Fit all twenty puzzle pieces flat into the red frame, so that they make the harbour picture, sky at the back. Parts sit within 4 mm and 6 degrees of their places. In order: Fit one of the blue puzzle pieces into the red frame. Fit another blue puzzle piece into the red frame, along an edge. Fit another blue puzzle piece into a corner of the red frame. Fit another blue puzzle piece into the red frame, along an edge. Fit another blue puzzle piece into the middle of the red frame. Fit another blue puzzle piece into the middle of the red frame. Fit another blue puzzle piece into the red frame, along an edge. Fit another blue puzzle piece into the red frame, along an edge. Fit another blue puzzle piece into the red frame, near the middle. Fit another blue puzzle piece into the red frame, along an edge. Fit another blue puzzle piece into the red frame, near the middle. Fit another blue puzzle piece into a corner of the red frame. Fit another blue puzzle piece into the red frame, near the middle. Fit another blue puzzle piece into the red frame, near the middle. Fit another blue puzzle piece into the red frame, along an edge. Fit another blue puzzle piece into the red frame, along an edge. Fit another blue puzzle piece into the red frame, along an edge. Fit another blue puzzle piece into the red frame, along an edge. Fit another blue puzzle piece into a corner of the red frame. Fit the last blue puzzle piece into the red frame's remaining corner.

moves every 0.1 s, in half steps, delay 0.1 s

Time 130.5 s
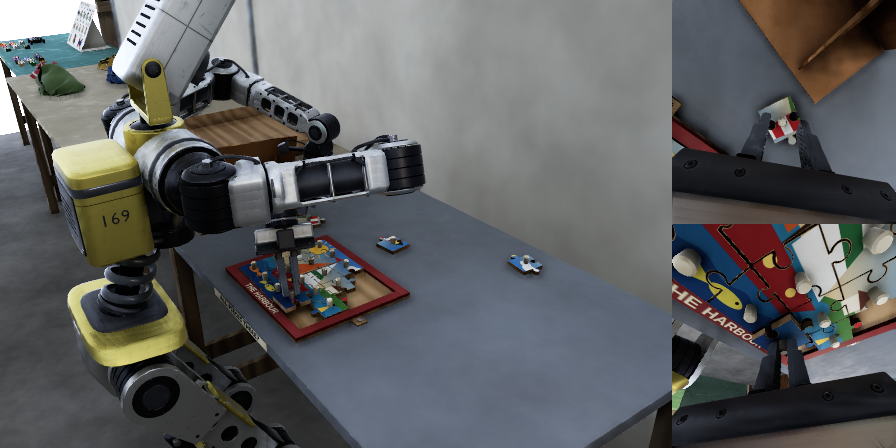C526 R472661507511587452598500521010e520591491 L475661601477596513549500587034e427583626

R502504500 L500524500
R500504500 L500516500
R498502502 L500508500
R496502500
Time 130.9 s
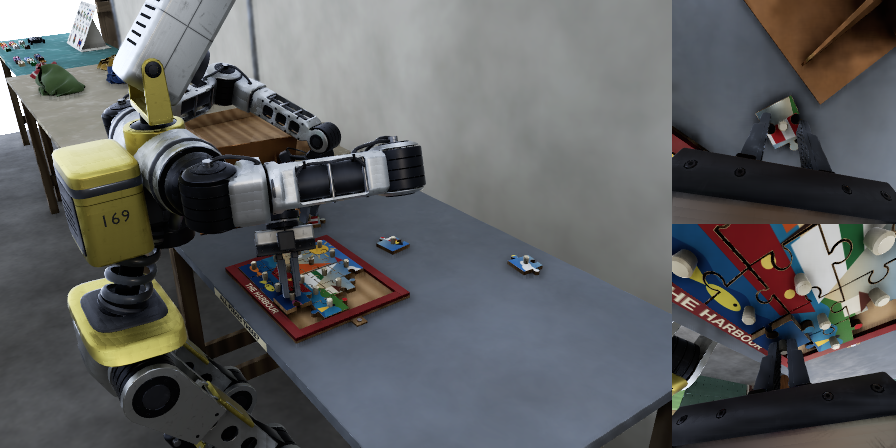C526 R472662507511587452598500521010e520592491 L475665601477597512549501587034e428586626

R498502498
hold
R502502498
R502504500
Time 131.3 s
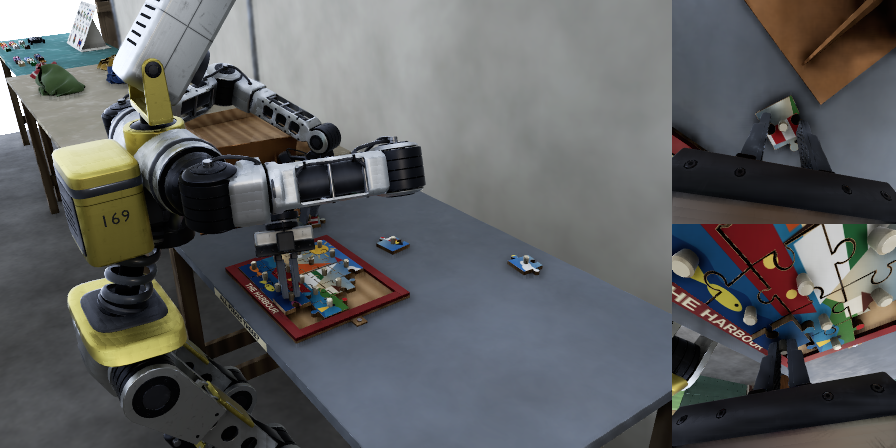C526 R472662506511587452598500521010e520592491 L475665601477597512549501587034e428587626

R500506500
R500510500
R500510500
R500506500
